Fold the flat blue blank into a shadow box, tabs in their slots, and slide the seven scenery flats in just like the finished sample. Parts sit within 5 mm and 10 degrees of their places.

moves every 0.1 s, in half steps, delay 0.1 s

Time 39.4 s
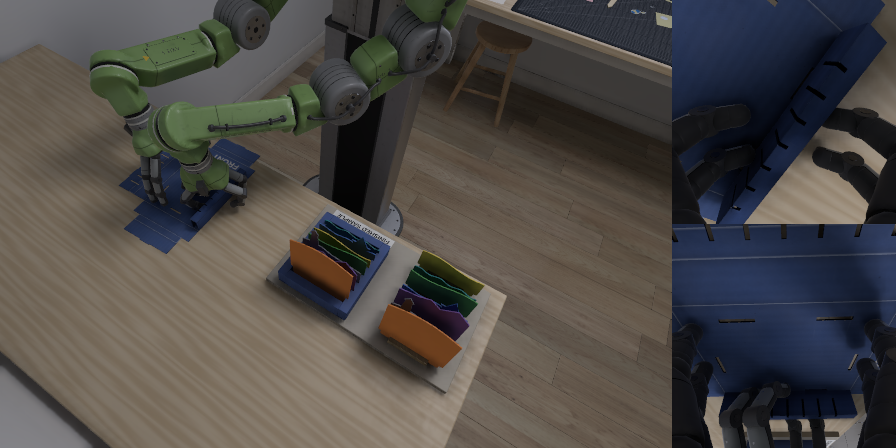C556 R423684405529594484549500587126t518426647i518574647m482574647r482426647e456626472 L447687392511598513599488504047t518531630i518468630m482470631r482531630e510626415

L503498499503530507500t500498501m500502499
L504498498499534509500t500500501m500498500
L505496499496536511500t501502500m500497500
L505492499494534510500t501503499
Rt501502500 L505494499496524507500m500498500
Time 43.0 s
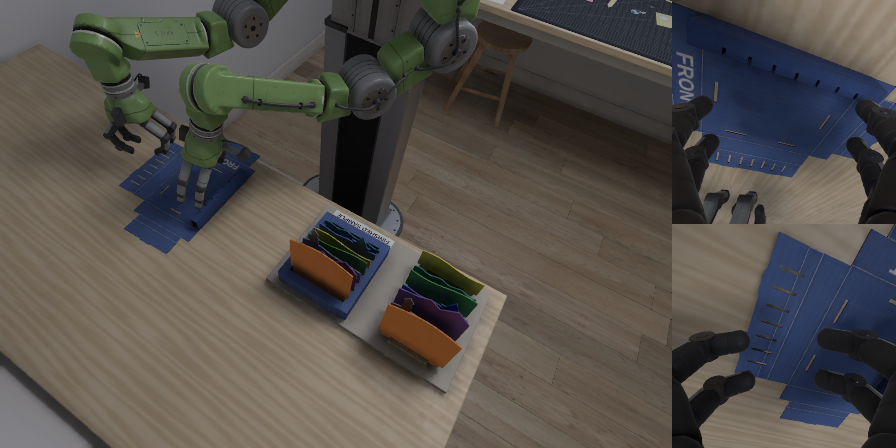C556 R404674417507600493598492481048t518468630i518532630m482532630r482468630e455626473 L438672396473596509471500404116t519566646i518434647m482434647r482566647e524628421

R491502507505526499500 L496502502502532508500
R492510505504518500500 L496508502501526505500
R494520506503510499500 L498516503502518504500
R497516505501506498500 L499514502502510504500
R501506503500502500500
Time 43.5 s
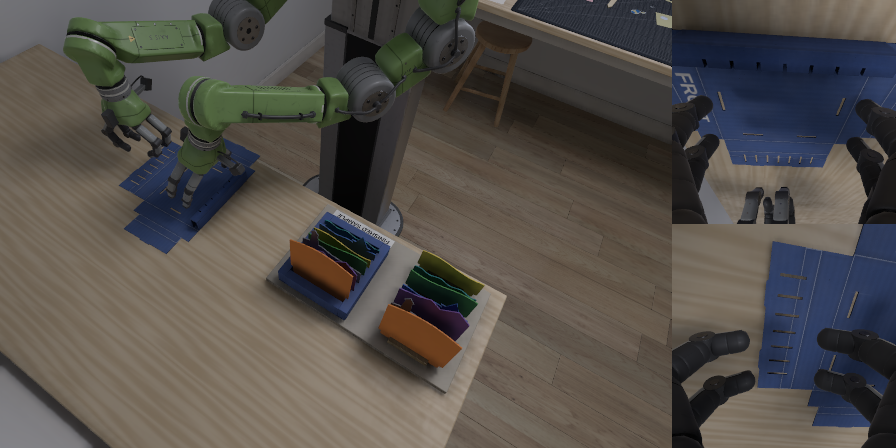C556 R402677418508600496594491466048t518468630i518532630m482532630r482468630e453627472 L437675397471594516452500412116t519566646i518434647m482434647r482566647e524629420

hold
L503498502
hold
hold
R502520501 L502518501
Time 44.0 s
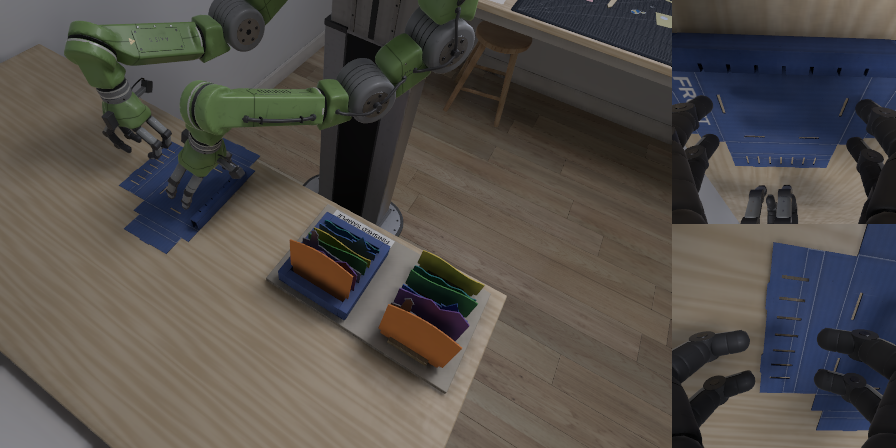C556 R402677418508600496594491466048t518468630i518532630m482532630r482468630e453627472 L437675397470594517451500413116t519566646i518434647m482434647r482566647e524629420

R503542499502502501500 L503536502
R504546500 L503542502
R504540500503502499500 L503538502
R503532502504500498500 L502528501
R502522501507498497500 L502518501
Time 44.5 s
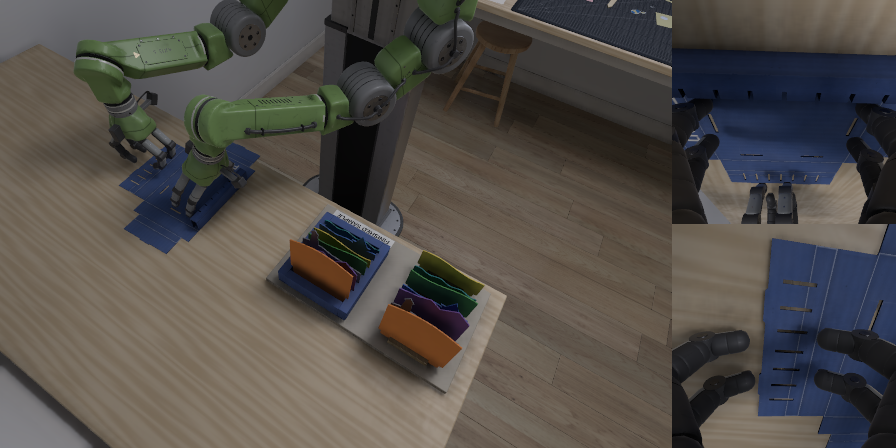C556 R402687418509600498593491465048t518468630i518532630m482532630r482468630e453631472 L437684397470594517451500413117t519566646i518433646m482434647r482566647e524631420

R505512499 L503518502
R509506493503500499500 Li500502501
R510504494501498498500
R512502496502496497500
R508500498500496496500r500500502 Li500503502
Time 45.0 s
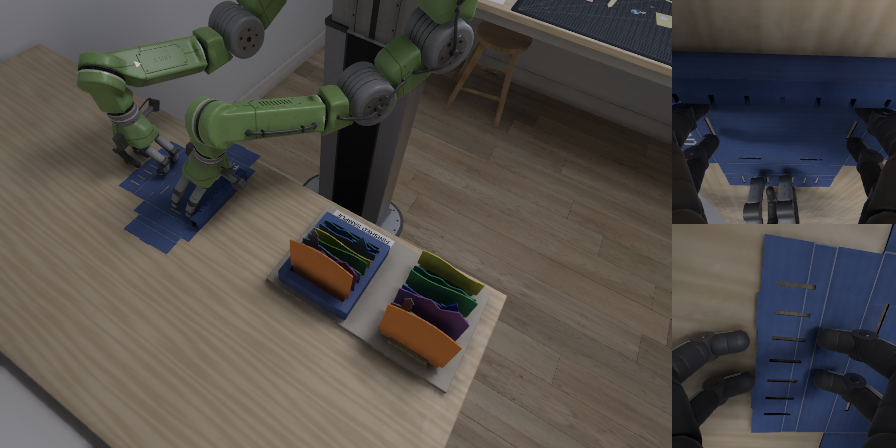C556 R404689417510600501594491466048t518468630i518532630m482532630r482467629e452631470 L436684397470594516451500413117t518566646i518432646m482434647r482566647e524631420

R505498499499496495500 L505518503t500501501
R503496499493496496500r500502502 Li500504502
R502494501485496498500
R502494501476496502500r500503501 Li500504501
R503494499468496507500r500504500
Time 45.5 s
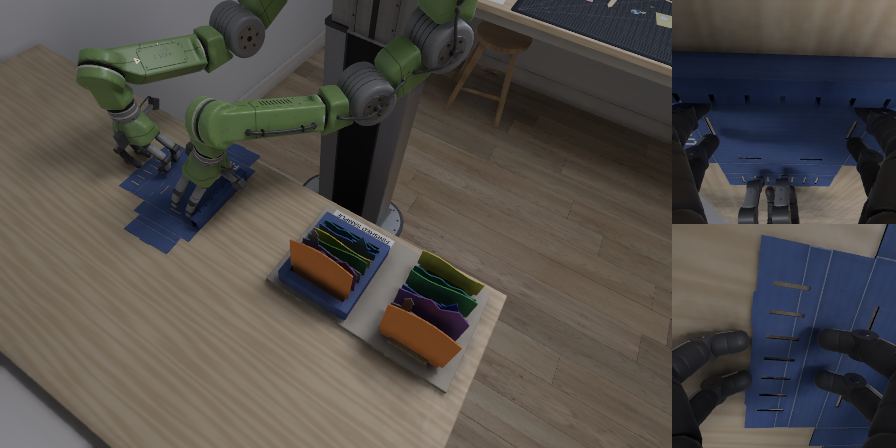C556 R404688417512599493594487470048t518468630i518532630m482532630r482465632e455633474 L437684397470594516452500412117t518566647i518433646m482434647r482566647e524631420

R501494498466496510500r500505499 Li500505501
R502494497467498513500
R505496496471504513500r500506498
R506496494475510511500
R508496495482520503500r500506498 Li500505502
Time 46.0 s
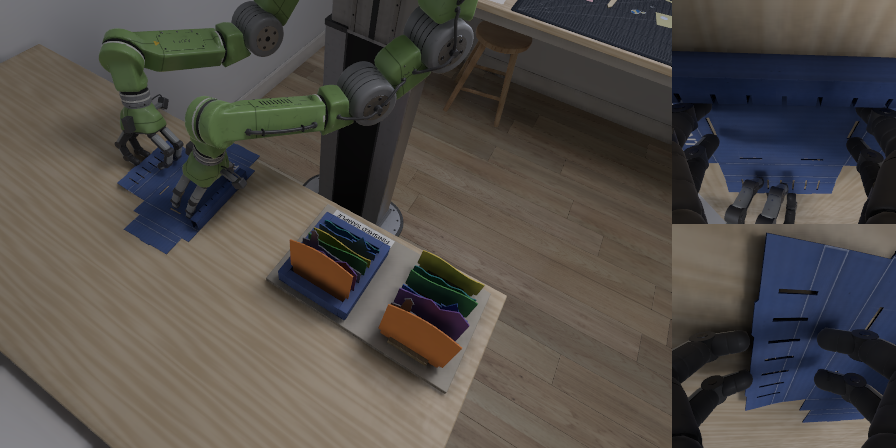C556 R404687416501594465596489473048t518468630i518532630m482532630r482466632e466638484 L437684397470594516452500412117t518567647i518433646m482434647r482566647e524631420

R508496495489528496500r500506498e523522516 Le503494502
R508498495493532491500r500507497 Lt500500499
R507498497497534489500
R505498499500534488500 Li500506502
R504498500503536488500
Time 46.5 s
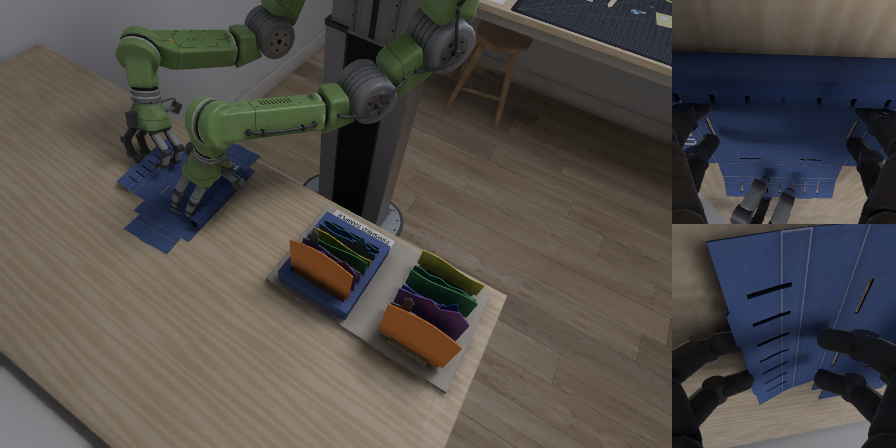C556 R405686415495591459584481449048t518468630i518532630m482532630r482467630e469641487 L437684397470594517452500413117t518566646i518433646m482434647r482566647e524630420

R503498502503536488500r500506499
R502498501501536487500 Lt500500501
R502500501506534482500t500501500 Li500507503
R504502498511530478500r500502500
R509506493516520477500r500500501 Lt501500501
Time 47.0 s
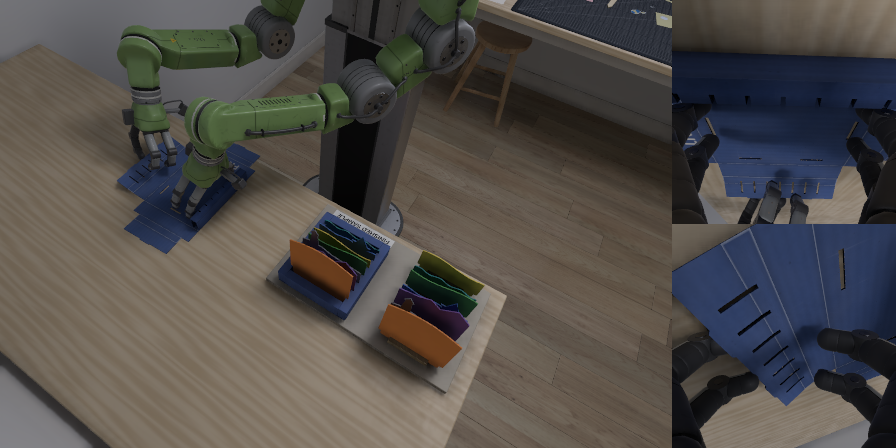C556 R405685415495593463561474425049t518467631i518532630m482532630r482472629e467640485 L437684397470594517452500413117t518566646i518433647m482434647r482566647e524630420

R515508490521508477500r500499501 Li500507502
R522506487522494483500t500503499 Lt501500500i500508502
R519500488519484492500r500499500
R519492488517482499500r500498500
R516484489518484501500
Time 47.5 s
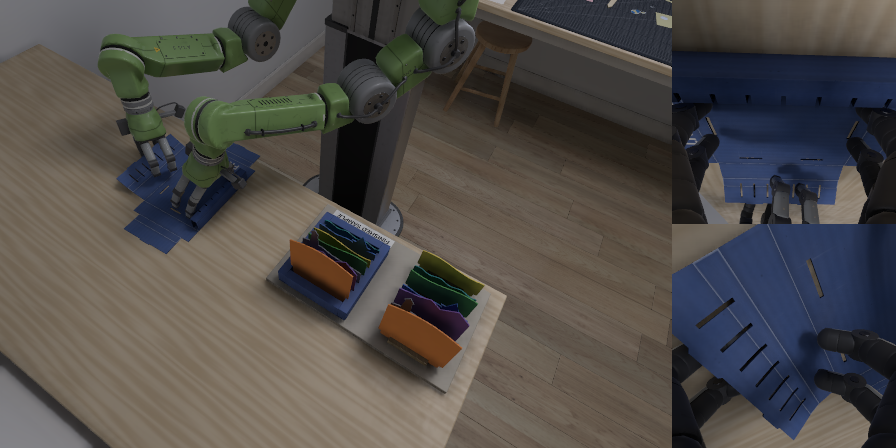C556 R409686414507598479559479422049t518467631i518532630m482532630r482470630e460637477 L437684397471594517451500413117t518566647i518433647m482434647r482566647e524629420

R517474487516490508500r500498500
R520470486514496511500t500502499
R513478489509498508500
Lt500499501i500508502
Rt500502499
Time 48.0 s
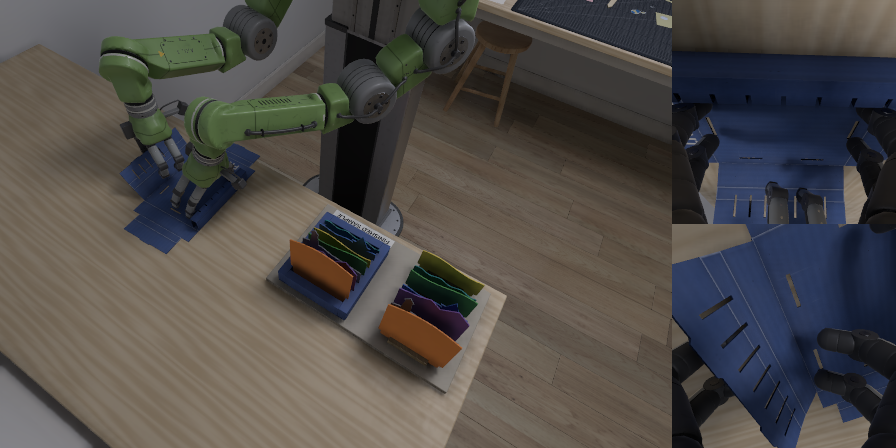C556 R412681411503600491565492424048t518468631i518532630m482532630r482468630e459635474 L437684397470594517451500413117t518567646i518433647m482434647r482566647e524630420

Li500509501
R503498499
R515490490503500502500
R526480483507500504500 Lt501498500
R530482481512500500500
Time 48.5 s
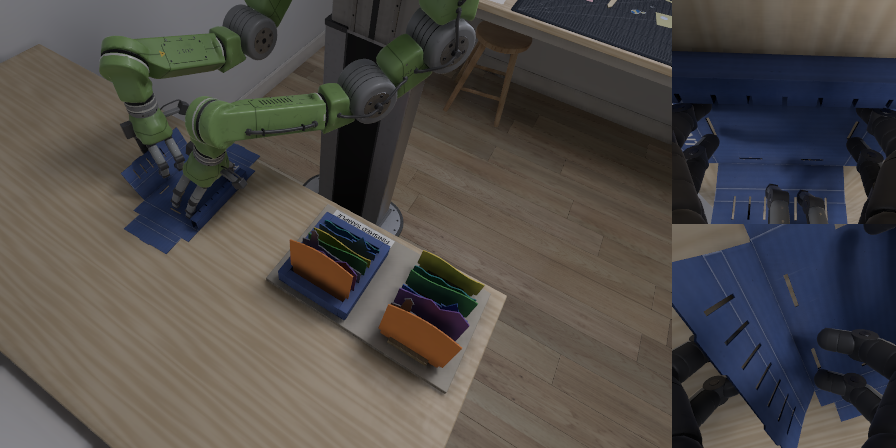C556 R415679410501600494565494424048t518468631i518532630m482532630r482468630e460634473 L437684397470594516452500412117t518567647i518433646m482434647r482566647e524630420

R527490481512502496500 Li500509503
R513498489510502494500t500501500
R497506501505502496500
R474520517504504500500 Lt501498501i500510503
R453532528507504504500t500501501
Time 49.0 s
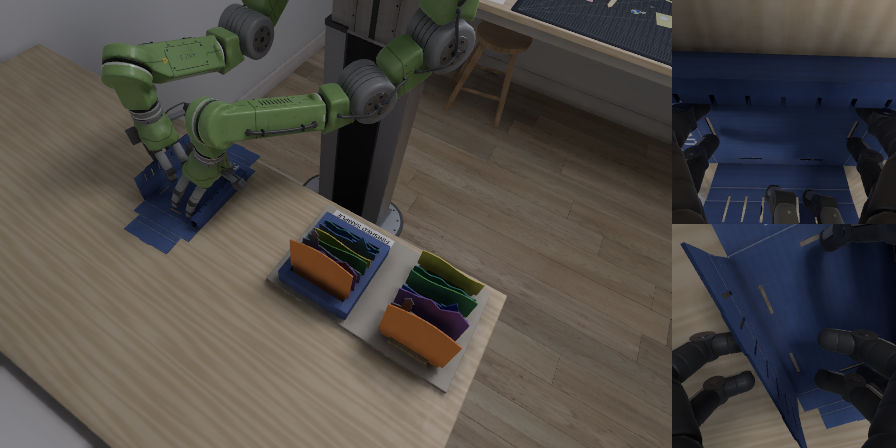C556 R417679408504600500564498423048t518468630i518532630m482532630r482468630e457632470 L437684397470594516451500413117t518566646i518433646m482434647r482566647e524630420

R448538529508506502500
R452534525507510500500t500500501 Li500510503
R473528514507520497500t500499499 L503518502500500500500i500511503
R493518503507528497500t500499499 Lt500497501
R503510499506532501500
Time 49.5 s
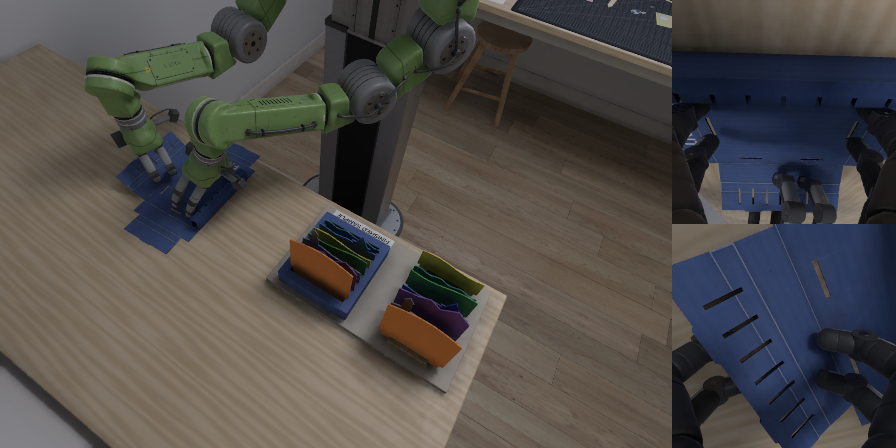C556 R407687414505600506554502416048t518468631i518532630m482533630r482468630e453633468 L437684397470594516451500413117t519566646i518433646m482434647r482566647e524630420

R507508500507534504500
R508506498507536504500m500498502
R509506496508536502500t500503499
R511506497507534504500 Lt501497501i500511504
R512506496504530505500t500504499m500498502 Li500512504
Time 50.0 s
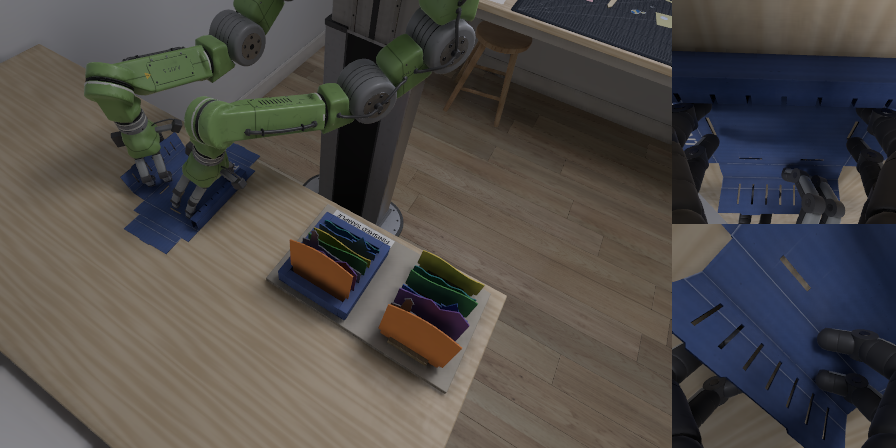C556 R408688413505599510527508404050t518466631i518532630m482533630r482468630e453634466 L437684397471594516451500413117t518566647i518433646m482434647r482566647e524630420

R511504497501522503500 Lt501497501
R508500498497510498500
R503498502493494496500t501506499
R497494505490482497500 Li500513503
R490488508492474502500t501506499
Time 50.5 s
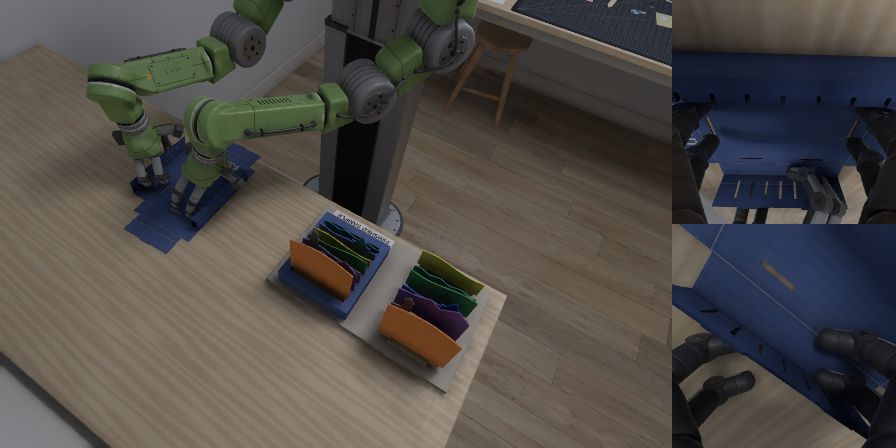C556 R408687414505600507522506403049t519467631i518532630m482532632r482468630e454635468 L437684397471594517451500413117t519566647i518433647m482434647r482566647e524629420

R485486510495470504500m500499499
R482492510497476501500 Lt500497501i500513502
R479498511498484499500t499498500
R483506509503492499500t499497500
R490512506507500500500t500497500
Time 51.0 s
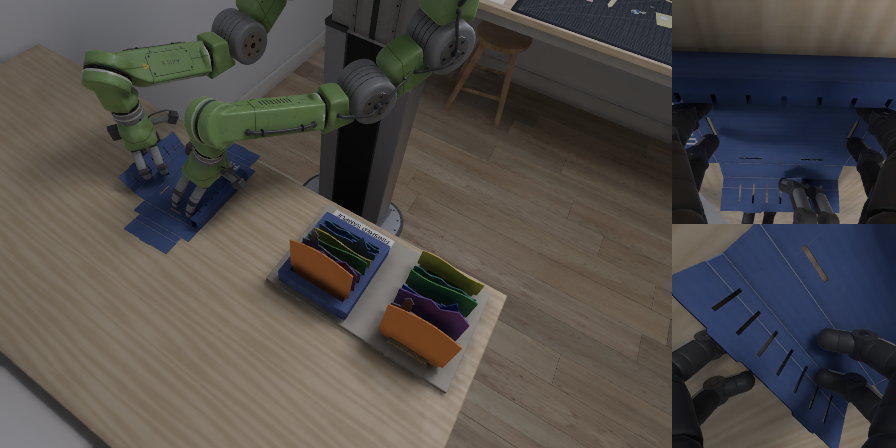C556 R404685416504600504542502409046t519470630i518532630m482533632r482468630e453634469 L437684397471594517451500413117t518567647i518434646m482434647r482566647e524630420

R496510502512510500500t500498500m500497498 Lt501496501
R501504498516522500500
R505502496519530500500
R507502497517534499500m500495501 Lt501495501i500513503
R507506497513530501500
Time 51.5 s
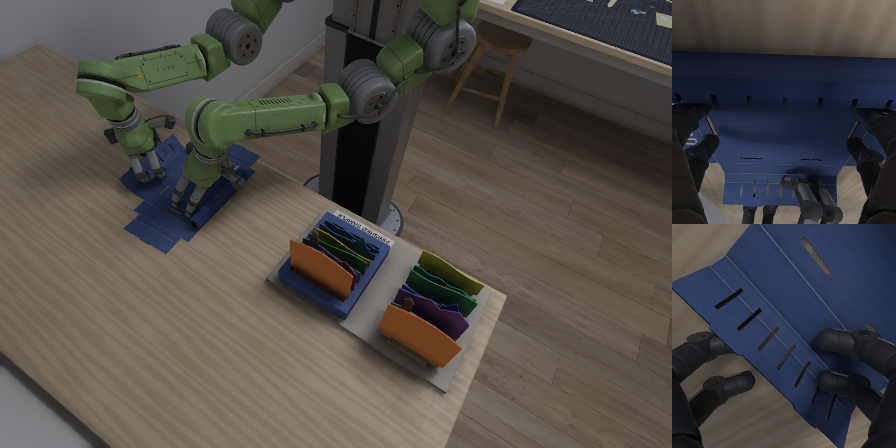C556 R405686416506599515528512405050t518466631i518532630m482534629r482468630e450632464 L437684397470594517451500413117t518567647i518434646m482434647r482566647e524629420

R505508499508524502500m500495502
R503508502503516502500t500503500
hold
R500504504498494496500t500504499m500495502 Li500514503
R500502504492482493500t500504499 Lt501495501
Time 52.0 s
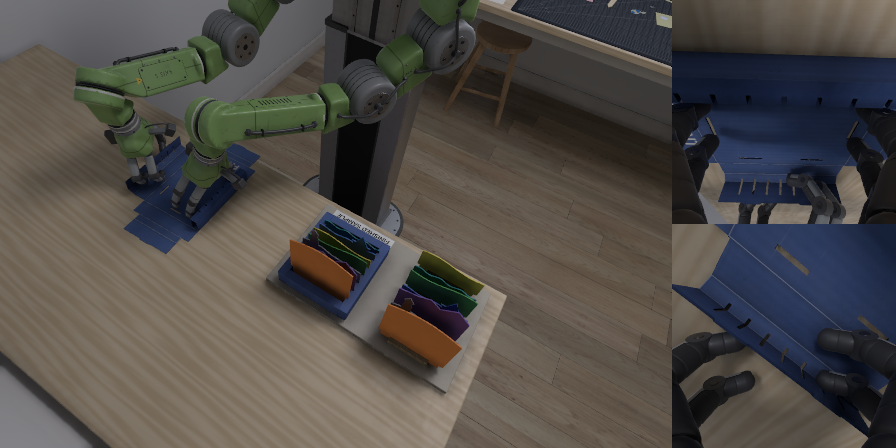C556 R405686415506598517517516403050t518466631i518532630m482533630r482468630e450632464 L437684397471594517451500413117t518566646i518433646m482434647r482566647e524630420

R503504502488476497500t500504498
R510504499483472501500
R516498493482470503500e526508527 Lt501495501e505508503
R521490489485470502500t500501500m500500501 Li500515503
R524480487488468500500t500499501m500503500
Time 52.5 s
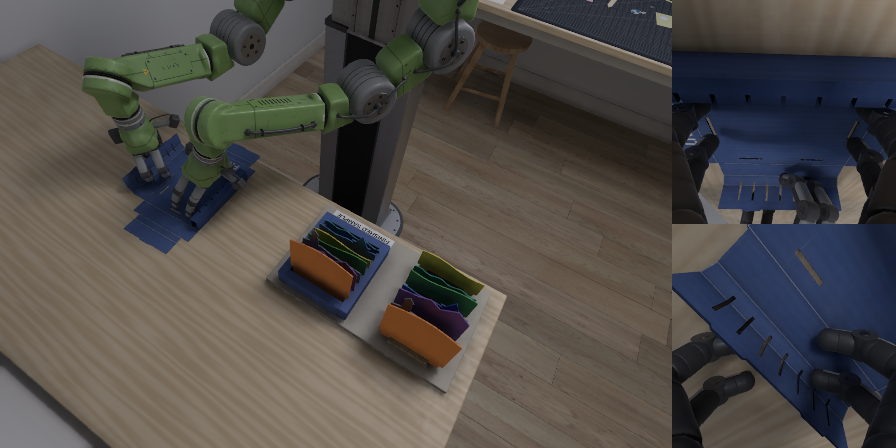C556 R407686414504600504542502409046t518470629i518532630m482528631r482468630e455634470 L437684397471594517451500413117t519566646i518433646m482434647r482566647e524630420

R524474487491466499500
R518466490493466496500t500499501m500503499
R513458494493466491500
R501456498494468490500 Lt501494502
R489458507494470490500 Li500515504
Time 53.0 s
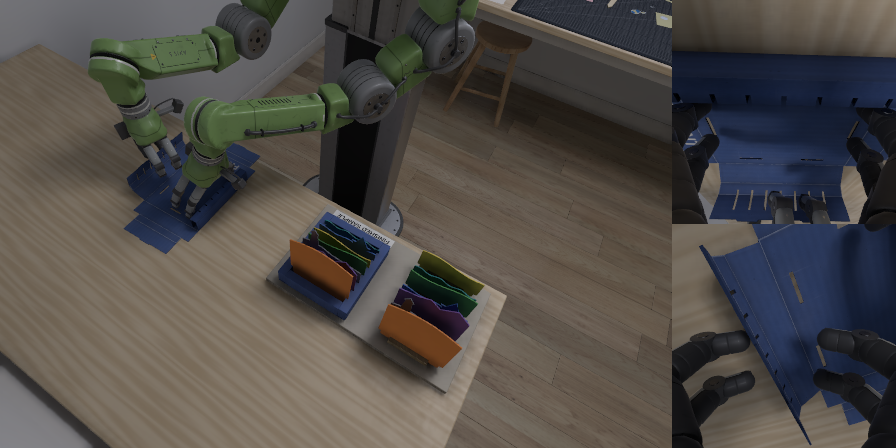C556 R412677411507600498568494427048t518468631i518532630m482532631r482468630e455630470 L437684397471594517451500413117t519566646i518433646m482434647r482566647e524630420

R465470519494474490500
R449486528496480488500 Li500516504
R445502530499486490500 Lt500494501
R448514529 Li500516503
R464522521501498498500
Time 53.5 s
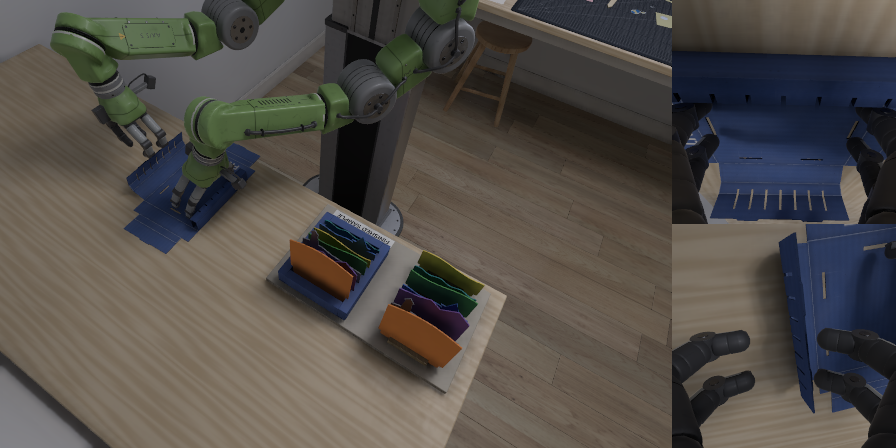C556 R401672418517599496580484442048t518468631i518532630m482532631r482468630e448625469 L437684397471594517451500413117t519566647i518433647m482434647r482566647e524630420

R482522510
R493514503
Li500517503
R500500500
hold
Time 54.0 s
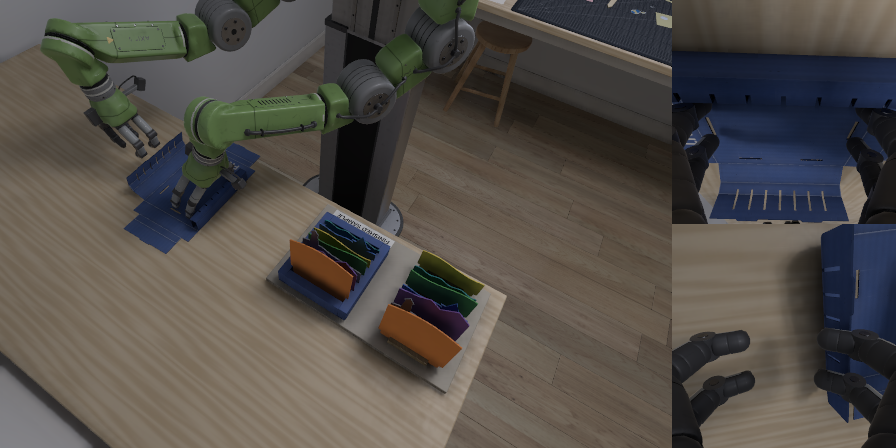C556 R397676420517598497580484442048t518468631i518532630m482532631r482468630e446626469 L437684397471594517451500413117t518566646i518433646m482434647r482566647e524630420

R503502499
R519510492497500498500
R533518484496502495500 Li500517503
R536522482498504496500 Lt501493502
R535526481497504498500
R532526482497508501500
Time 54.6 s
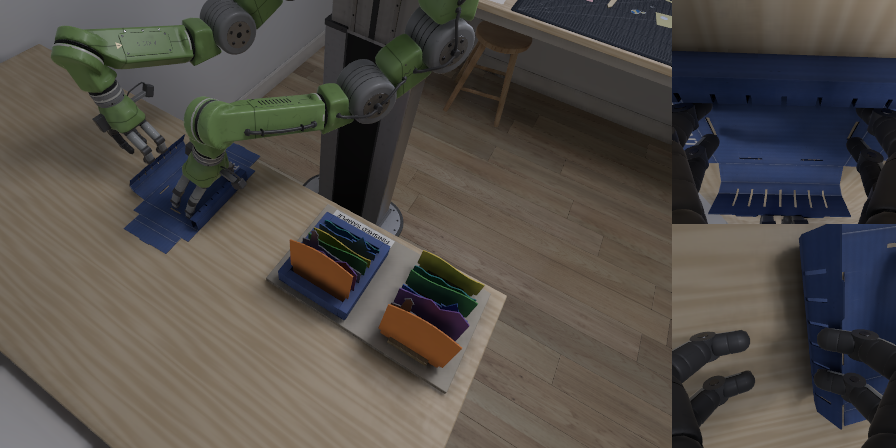C556 R404680416519598494579481441048t518468631i518532630m482532631r482468630e450630470 L437684397471594517451500413117t518566646i518433646m482434647r482566647e524630420

R531526483501512503500 Li500518503
R530524485501518503500
R531524483501522505500m500502501
R528518484507522509500
R525512485514522511500m500503502
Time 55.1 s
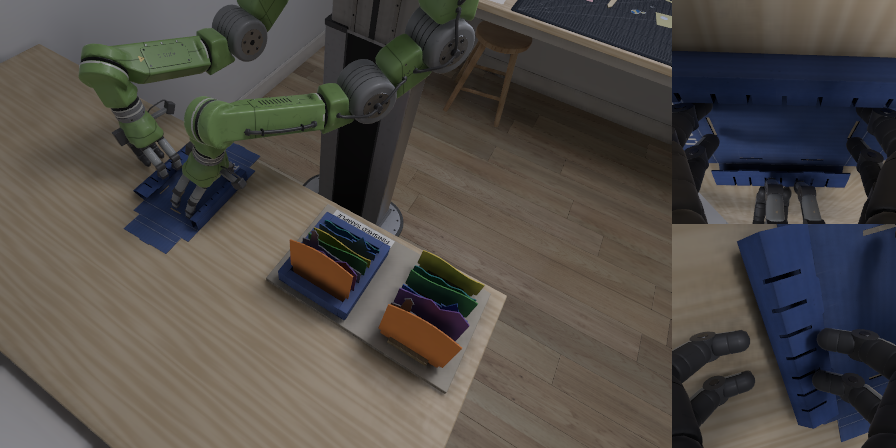C556 R412686412515599492569484430048t518468631i518532630m482531630r482468630e456635472 L437684397471594517451500413117t518567647i518434646m482434647r482566647e524630420

R522506487522522511500
R522506487527522509500 Lt501492502
R516500489525522508500
R512496491521520508500 Li500518504
R507494497518522506500t500502499m500499499
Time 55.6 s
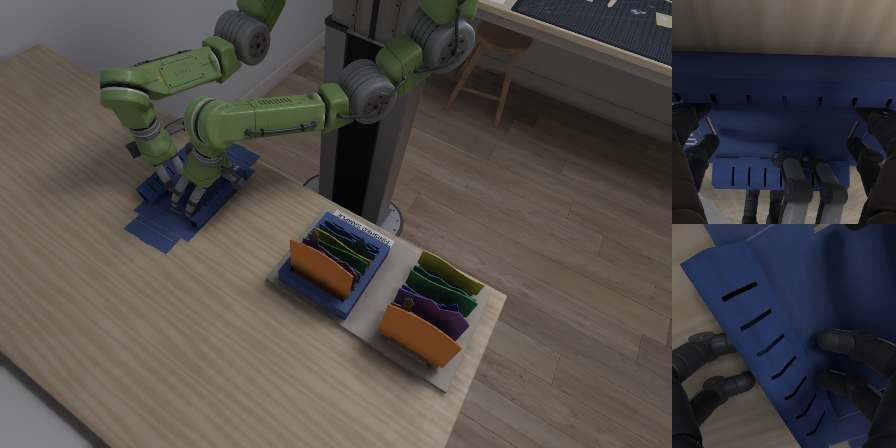C556 R417687409505599512553508415050t518466632i518532630m482535632r482468630e456633465 L437684397471594516451500413117t519566647i518433646m482434647r482566647e524630420

R500494500513524505500m500498499
R500496500507520504500t501503498m500496499
R500498500503514502500t501504497m500495499
R499498502503512499500t501505497m500494498
R497498501503512499500
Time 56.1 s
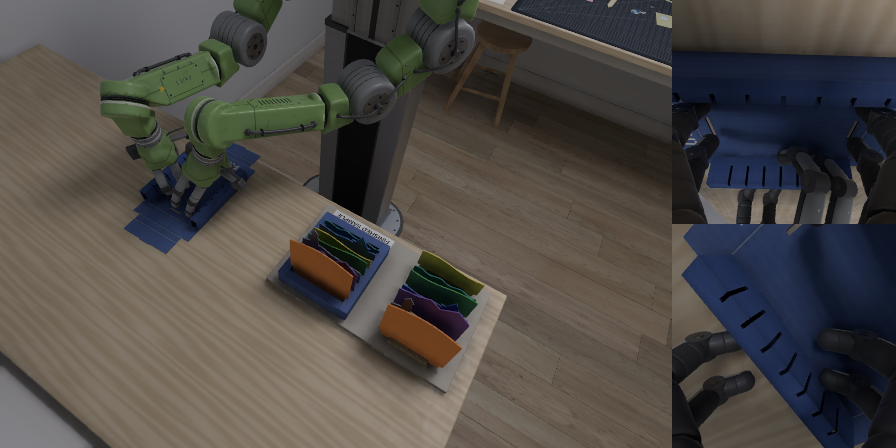C556 R417687409505598518541514410051t519465631i518532630m482536631r482468630e454632463 L437684397471594516451500413117t519566647i518433647m482434647r482566647e524630420

R500496500502512501500t500506497m500493498 Li500519503
R500496500501510503500
R500496500496504502500m500494499
R500498500496496500500t500506498m500493498 Lt500493501i500520504
R501498498497492498500m500492498
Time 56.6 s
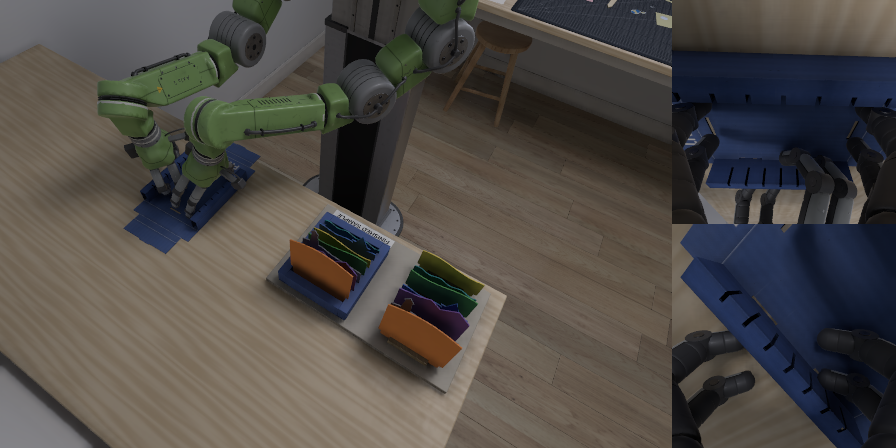C556 R416687410505598517537514408050t519466630i518532630m482535631r482468630e455632463 L437684397471594516451500413117t519566647i518433646m482434647r482566647e524630420

R501498498498492496500t499506499m500492498
R503500499499492497500t499506500
R503500499500490500500m500494498
R503498499499482497500
R500498500497474493500t500503500 Lt501492502
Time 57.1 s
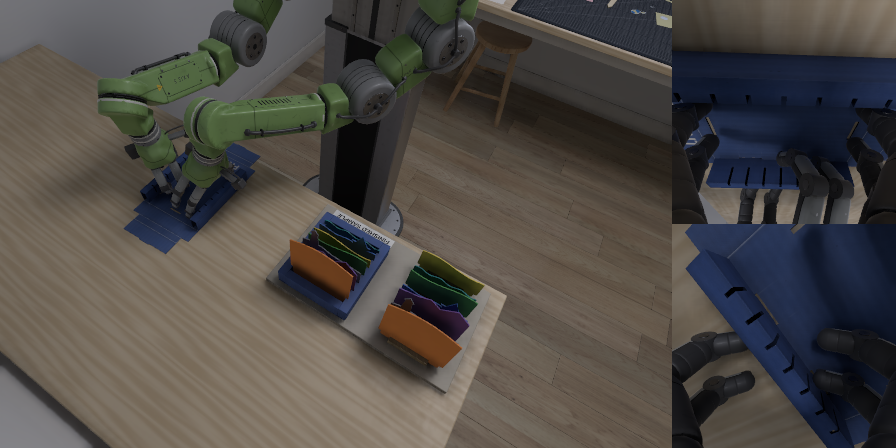C556 R417687409506598516547512412046t518470631i518532630m482529630r482468630e455632463 L437684397471594517451500413117t518566646i518434647m482434647r482566647e524630420

R497498501494468494500m500498499
R496496502490464497500t500500501m500502500
R495494504488464500500t500497500m500505501
R495494504488468500500t500496499
R496496502493482500500m500503501
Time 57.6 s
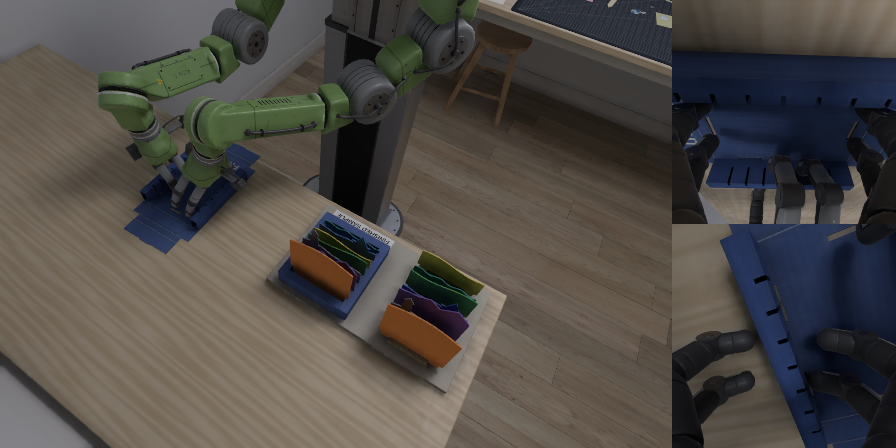C556 R416686410505599510572504431046t518470631i518532630m482530630r482468630e456632467 L437684397471594517451500413117t518566647i518434647m482434647r482566647e524630420

R499498502497494501500 Li500520503
R500500500
hold
R500494500 Li500520503
R500464500 L503512502
